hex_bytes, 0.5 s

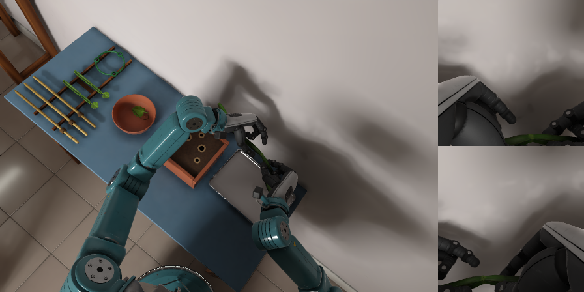R 246 816 257, -31 60 74, 92 -1 39, 0, tips 14 35 124, 17 52 126, 7 44 63. L 215 808 304, 57 63 -53, -69 2 -72, 21, tips 15 -22 124, 15 -72 126, 7 -44 72. Base. Camera 1100, 12 93 35, 99 -13 0

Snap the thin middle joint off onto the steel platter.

800800800800800800FFF80E81180080080080080080C7F37AA7D4728752819876C7D800800800800800800800800800800800800
